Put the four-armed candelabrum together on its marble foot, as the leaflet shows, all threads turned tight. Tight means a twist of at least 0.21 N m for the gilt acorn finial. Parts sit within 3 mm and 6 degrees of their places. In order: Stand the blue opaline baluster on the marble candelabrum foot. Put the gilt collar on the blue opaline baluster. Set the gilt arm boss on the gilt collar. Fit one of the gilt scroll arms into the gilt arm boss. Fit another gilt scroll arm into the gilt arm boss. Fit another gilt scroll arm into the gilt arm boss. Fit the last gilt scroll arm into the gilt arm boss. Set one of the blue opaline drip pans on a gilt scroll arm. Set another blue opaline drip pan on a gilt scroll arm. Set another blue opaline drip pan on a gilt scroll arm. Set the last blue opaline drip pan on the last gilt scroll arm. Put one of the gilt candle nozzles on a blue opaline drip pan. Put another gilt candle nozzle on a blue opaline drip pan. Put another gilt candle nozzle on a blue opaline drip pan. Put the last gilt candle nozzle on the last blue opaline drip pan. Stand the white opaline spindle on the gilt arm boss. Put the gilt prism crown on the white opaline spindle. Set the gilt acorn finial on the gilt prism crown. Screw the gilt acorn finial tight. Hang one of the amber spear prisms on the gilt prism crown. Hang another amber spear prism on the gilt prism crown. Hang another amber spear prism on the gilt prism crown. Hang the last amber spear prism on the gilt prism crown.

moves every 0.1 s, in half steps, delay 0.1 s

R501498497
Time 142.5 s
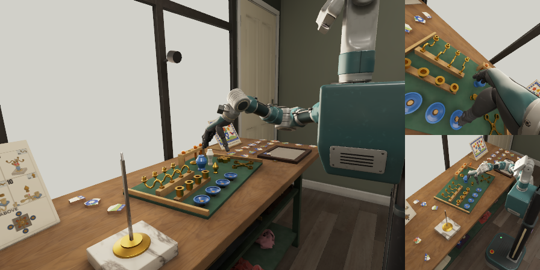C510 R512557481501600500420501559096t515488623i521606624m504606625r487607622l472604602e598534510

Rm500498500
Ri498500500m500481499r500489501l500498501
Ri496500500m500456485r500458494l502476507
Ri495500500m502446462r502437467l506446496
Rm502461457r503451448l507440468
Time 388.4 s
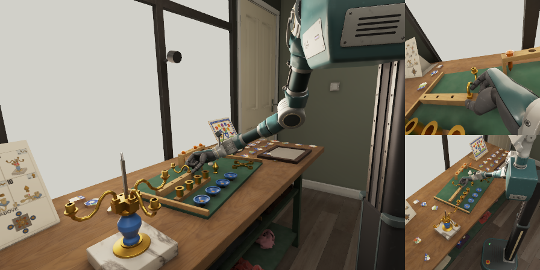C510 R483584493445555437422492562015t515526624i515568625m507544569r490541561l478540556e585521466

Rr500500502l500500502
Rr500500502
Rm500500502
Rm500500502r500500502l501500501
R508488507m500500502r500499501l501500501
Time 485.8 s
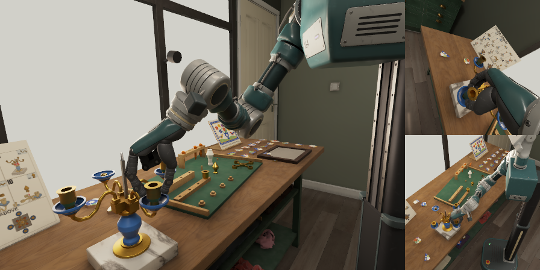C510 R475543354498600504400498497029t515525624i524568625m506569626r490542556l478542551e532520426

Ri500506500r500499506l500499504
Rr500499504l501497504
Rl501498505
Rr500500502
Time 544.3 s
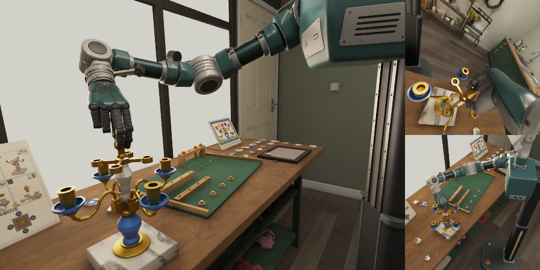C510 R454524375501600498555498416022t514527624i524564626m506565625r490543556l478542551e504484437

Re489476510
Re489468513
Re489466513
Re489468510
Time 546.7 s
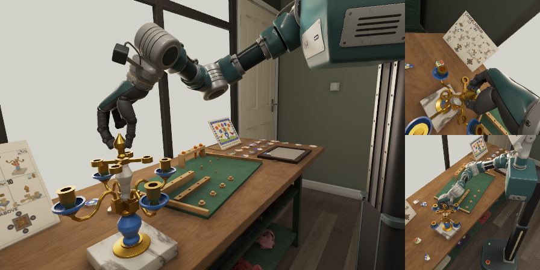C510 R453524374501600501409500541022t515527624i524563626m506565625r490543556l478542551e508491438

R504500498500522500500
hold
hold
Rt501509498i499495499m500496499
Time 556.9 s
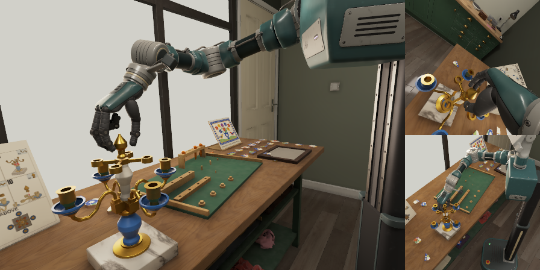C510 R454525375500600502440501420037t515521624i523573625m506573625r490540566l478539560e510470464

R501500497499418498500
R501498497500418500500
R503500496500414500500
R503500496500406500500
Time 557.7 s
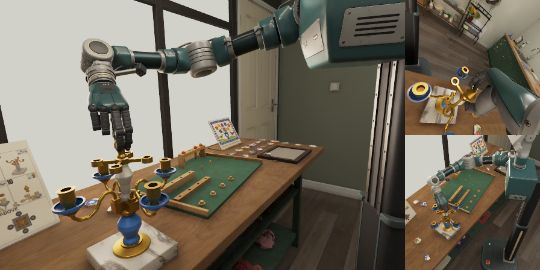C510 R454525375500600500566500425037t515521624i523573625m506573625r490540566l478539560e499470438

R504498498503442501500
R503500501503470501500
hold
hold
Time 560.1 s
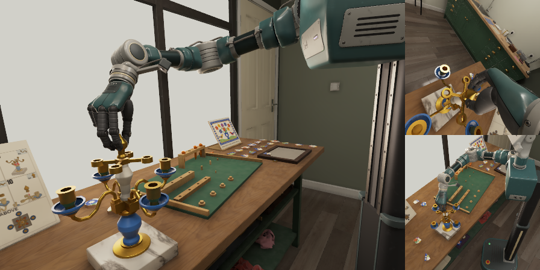C510 R454525375500600501465501406023t514528624i524565625m506565625r490541557l479540552e508467463

R504500498500578500500
R504500498502580499500t504516496r500501499l500501499
R503500496502584499500
R503500496500590500500
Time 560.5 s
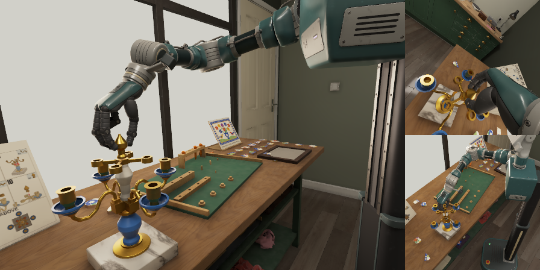C510 R454525375501600501419501442023t515528624i524566625m506566625r490542556l478542551e509467463

R501500497501596502500
R501500497503602501500
R501500497502604499500e472526420
R501500497502602499500
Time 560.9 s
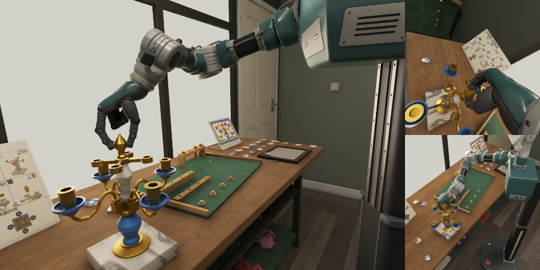C510 R454525374501600500401501511023t515528624i524566625m506566625r490542556l478542551e504474451

R501500497502584499500
R501500497504562498500
R502500499504534498500
hold
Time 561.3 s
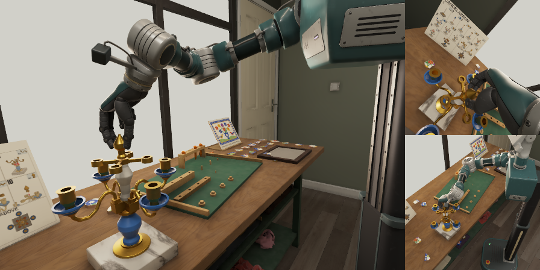C510 R454524374501600500416501554023t515528624i524566625m506566625r490542556l478542551e502478439

hold
hold
hold
hold
hold
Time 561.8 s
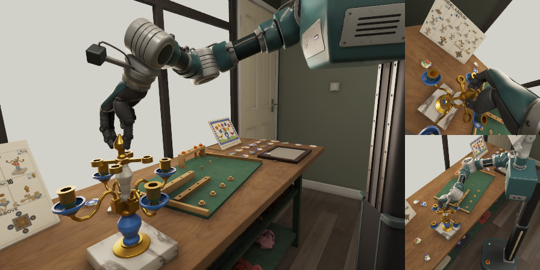C510 R454524374501600501416501555024t515527624i524566625m506566625r490542556l478542551e502478439

hold
Rt501508498i499496499m500496498
Rt499500500i500499500m500499500
Rt500499500i500501500m500501500
Rt500499500i500502500m500502500
Rt500499500i500503500m500503500
R501500497t500498500i500503500m500503500
Rt500495500i500504500m500505500r500500503l500499503
Rr500499504
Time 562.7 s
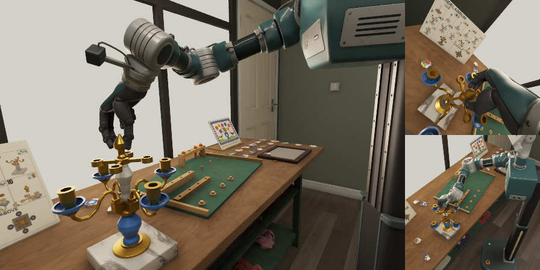C510 R453525374501600501416501555032t515523624i524570625m506571625r490542557l478542551e502478439

Ri500502500r500498507l501498506
Rt500499500l500499503
R504500498501484502500r500500504l500500503e500490513
R504500498500456500500r500500502l500500502
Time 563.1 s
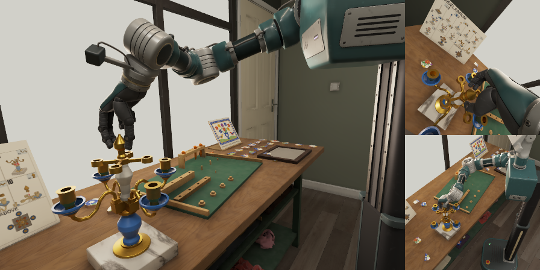C510 R454525374501600501414500551037t515521624i524572625m506573625r490540563l478540557e502477440

R503500501500430500500r500500502
R504498503500412500500e519476580
R503498501498402501500r500500501l501500501
R502498499497398499500
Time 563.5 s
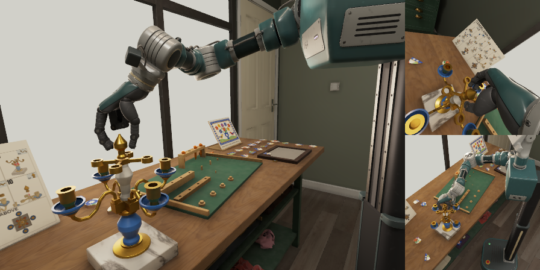C510 R454525375501600502400501493037t515521624i524572625m506573625r490540565l478540558e506472455

R501498497500400500500e522470559
R501498497498408501500l500499501
R503498496497414499500e503458523
R501498497498420501500
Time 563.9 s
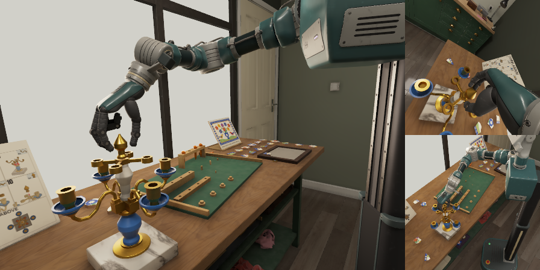C510 R454525375501600502428502430037t515521624i524572625m506573625r490540566l479539560e509465464

R499496498498424501500
R501498497500424500500
R501498497500422500500
R503500496500418500500
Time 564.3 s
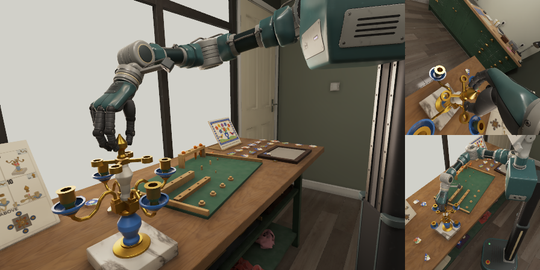C510 R454525375500600501477501403037t515521624i524572625m506573625r490540566l479539560e507466461

R503500496500410500500
R503500496500402500500
R503500496500400500500e463498404
R503500496500402500500
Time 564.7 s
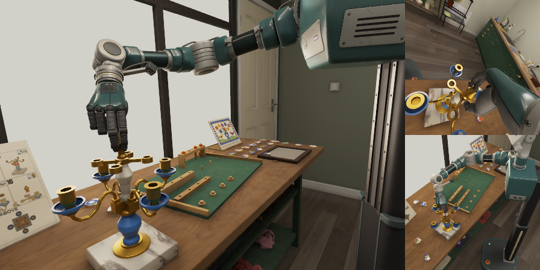C510 R454525375500600500545500411037t515521624i524572625m506573625r490540566l479539560e501469446

R501498497500416500500
R504500498502438499500e481480422
R503498501503466501500
hold
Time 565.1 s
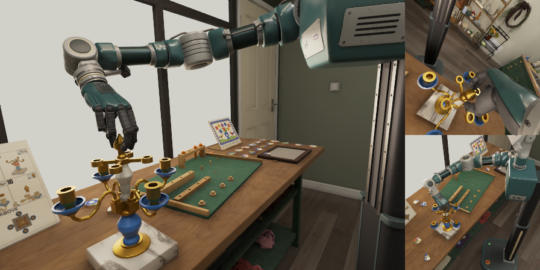C510 R454524374501600500580499441037t515521624i524572625m506573625r490540566l479539560e497466431

R503500501501498502500
hold
Rt500503500i500499500m500498500
Rt500508500i500493500m500492500
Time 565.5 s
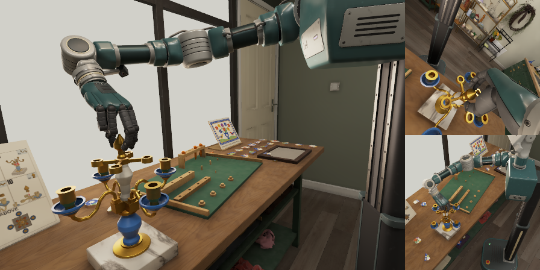C510 R453525375500600500581500441036t515521624i524572625m506573625r490540566l479539560e497466431

Rt500512500i500489500m500488500
Rt500502500i500499500m500499500
Rt501506498i499500499m500499498r500500499l500500499
Rt501513496i499497498m499496497r500500497l501500497
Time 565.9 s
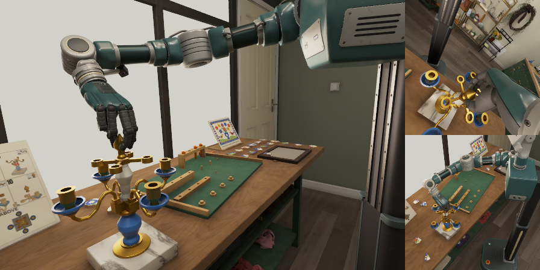C510 R453524375500600500581500441026t515527625i524567625m507567625r490540566l479539559e497466431

Rt502516495i499494498m499493497
Ri499494499r500500497l501501497
Rt501515496i499493499m500492498r500500497
Rr500500497l500500498
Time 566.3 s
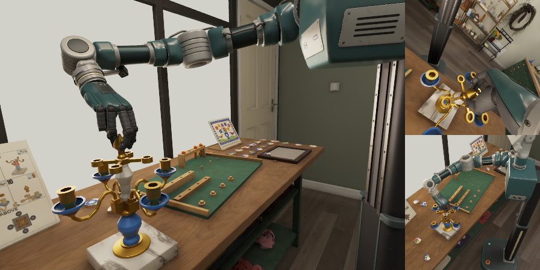C510 R453525375500600500581500441023t515529624i523566625m506566625r490540562l479540556e497466431

Rm500493498r500500497l500500498
R504498498500504500500l500500498
R502500499500526500500r500501497l500501498
R502502499500556500500
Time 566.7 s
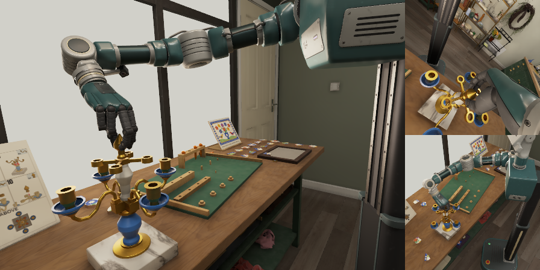C510 R453525375500600500576500435023t515528624i523566625m506566625r490541558l479540553e497466434

R504502498500580500500e522510585
R502502499501596502500r499501499l500501499
R502502499501602502500
R501500497498602501500e532484583
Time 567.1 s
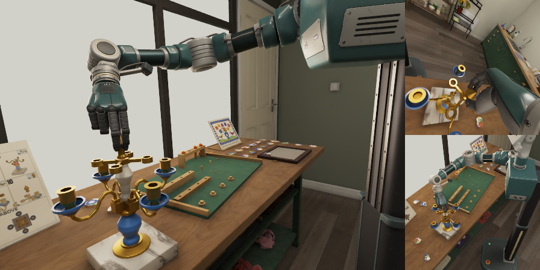C510 R454525375500600502520502402023t514528624i523566625m506566625r490542557l478541552e503467453

R501500497498592501500r500501499l500501499e520460560
R501500497498578501500
R501500497500572500500
R501500497500568500500e501452511
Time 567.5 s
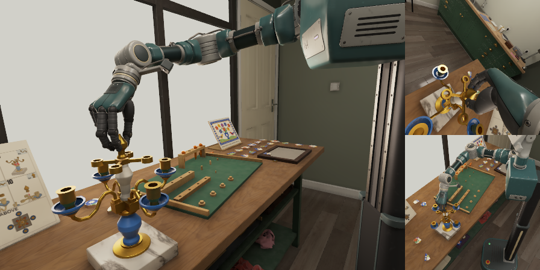C510 R454525375500600501460501408023t515529624i524566625m506566625r490543556l478542551e507459463

R501502497500564500500
R501502497500564500500
R501502497502570499500e493504488
R501502497500580500500
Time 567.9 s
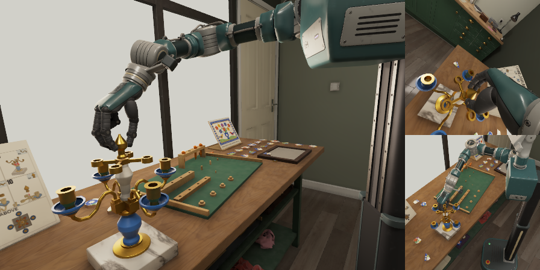C510 R454525375501600501422501438023t515528624i523566625m506566625r490543556l478542551e506454462

R501502497500590500500e483524464
R501502497500598500500
R499502498502602499500e472526429
R499502498502604499500
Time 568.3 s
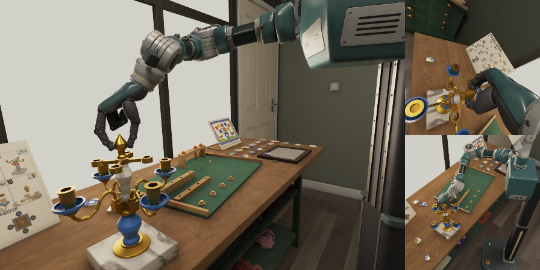C510 R454525375501600500400501503023t514528624i523566625m506566625r490543556l478542551e502459452

R499502498502598499500e476520420
R502502499502578499500
R502500499502552499500
R502500499502526499500
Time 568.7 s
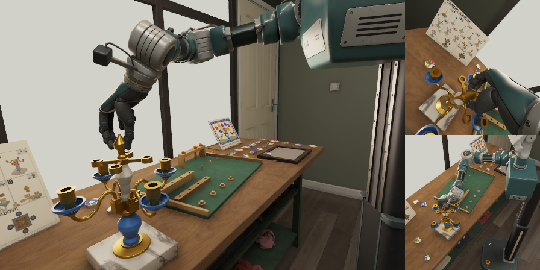C510 R454525374500600500417500556023t514528624i523565625m506566625r490543556l478542551e498463439

hold
hold
Rt502510498i499496499m500496499
Rt500502500i500499500m500499500
Rt500499500i500501500m500501500
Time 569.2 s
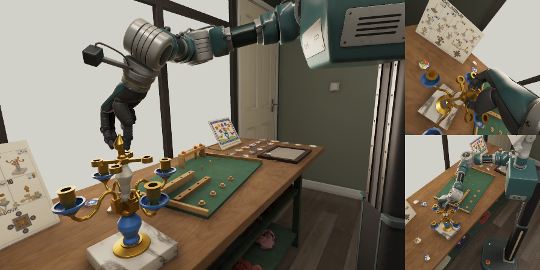C510 R453525374501600501419500559024t513527625i523566625m506566625r490543556l478542551e498464438

Rt500499500i500502500m500502500
Rt500499500i500502500m500502500
Rt500498500i500503500m500503500
Rt501495500i500504500m500504500r500499502l500499502
Ri500504500m500504500r500499504
Rr500497505l501498505
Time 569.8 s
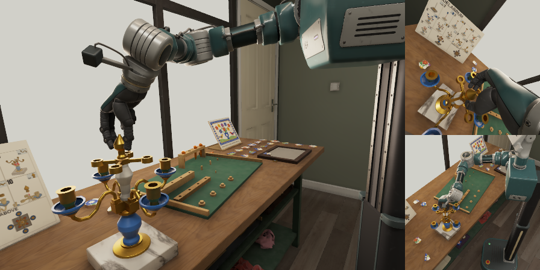C510 R453525375501600501419500559033t514522625i523570625m506571625r490542557l478542552e498464438

Rt501499500r500499506l501499503
R502500499500490500500i500501500l501499505
R502500499500464500500r500501503
R502500499498436501500r500500502l500499503e512480557
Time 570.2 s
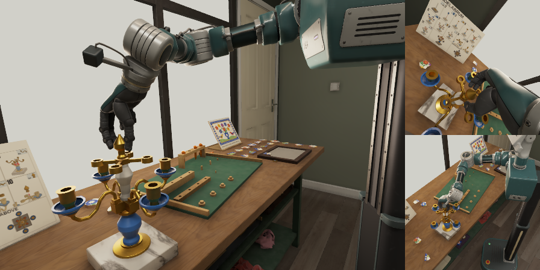C510 R453525374501600501416500554037t515521625i523572625m506573625r490540564l479540557e498463441

R503498501498416501500r500500502
R503496501500404500500
R502498499500402500500e526476572
R502498499500404500500
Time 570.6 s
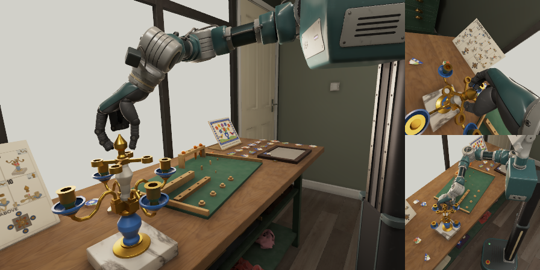C510 R454525375501600501400501493037t515521625i523573625m506573625r490540566l478539559e503458456

R503496496498410501500e520472546
R503496496498416501500e511462526
R501496497500426500500
R499496498498434501500
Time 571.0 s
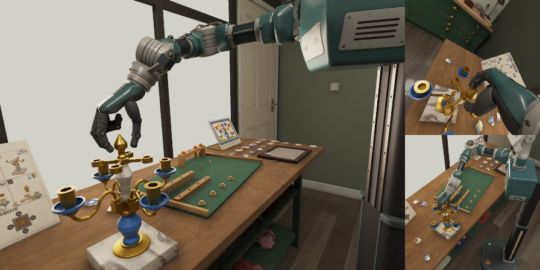C510 R454525375501600502425502434037t515520625i523573625m506573625r490540566l478539559e506451462

R501500497498438501500
R499496498498438501500
R501498497500436500500e502564495
R503500496500434500500e503592485
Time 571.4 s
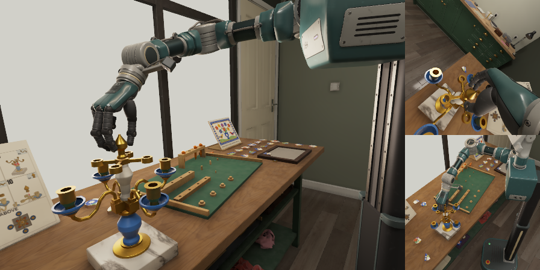C510 R454525375501600501462501407037t515520625i523573625m506573625r490540566l478539559e506457462

R504502498500424500500
R502502499501412502500
R501500497501404502500
R502500495500402500500
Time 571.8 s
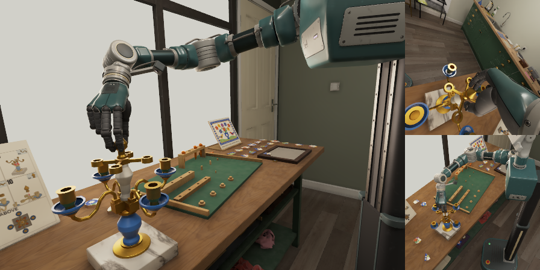C510 R454525375500600501520501402037t515520625i523573625m506573625r490540566l478539559e503468451

R503498496500414500500
R504498498501436502500
R503498501503462501500
hold
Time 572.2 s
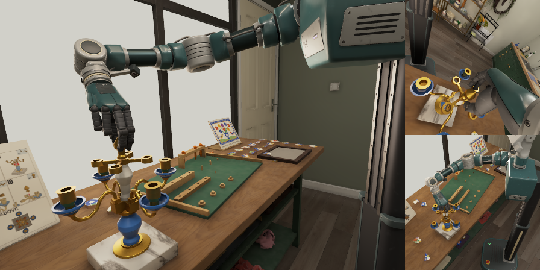C510 R454525375500600500569500428037t515520625i523573625m506573625r490540566l478539559e498468436

hold
Rt500502500m500499500
Rt500507500i500494500m500494500
Rt500512500i500489500m500488500
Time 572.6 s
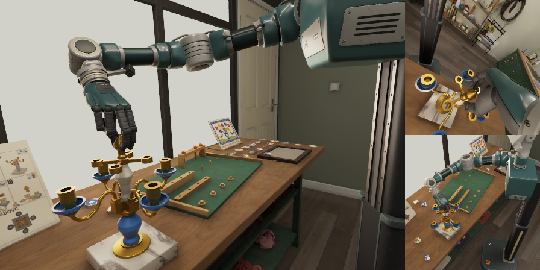C510 R453525375501600501571500430036t515522625i523573625m506572625r490540566l478539559e498467436

Ri500489500
Rt500503499i500501500m500499499
Rt501510496i499500498m500498497r500500497l501500498
Rt502517494i499496497m500495496
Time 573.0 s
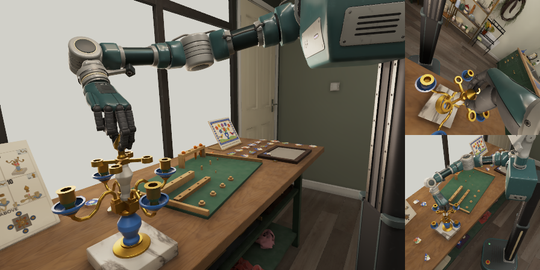C510 R454525375500600501571500430025t515527625i524567626m506567626r490540566l478539559e498467436

Ri499494498m500493497r500500497l501501497
Ri499492498m500491497r500500497
Rt501514496r500500497l501500498
Rt501511497i499495499m500493498r500500497l500500498
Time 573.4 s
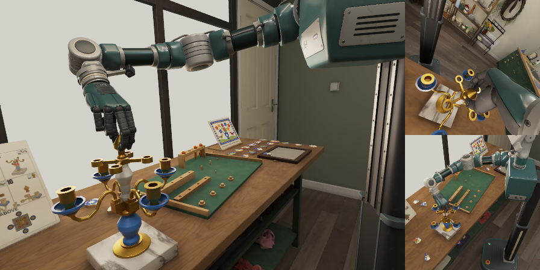C510 R453525375500600501571500430023t515529624i524567624m506567625r490540562l479540556e498467436

Rt500510498i499496500m500494499r500500497l500500498
Rl500500498
R503498496r500501497l500501498
R504498495t501511497l500501498
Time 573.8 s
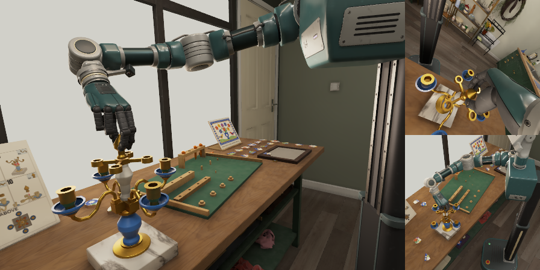C510 R453525375500600501571500430024t515528624i523566625m506567625r490540559l479540553e498467436

hold
Rr499501499l500501499
hold
Rr500502499
R503498496500508500500t501514496m500494497
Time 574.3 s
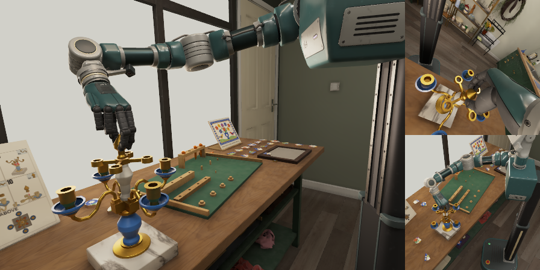C510 R454525375500600501571500430024t515528624i523566625m506567625r490542556l478542551e498467436

R504498498500534500500t501516495i500495498m500493497e508500537
R505498497500564500500t501517495i500494498
R505498497500586500500
R504498498498596501500t501514496i499496499e530496588
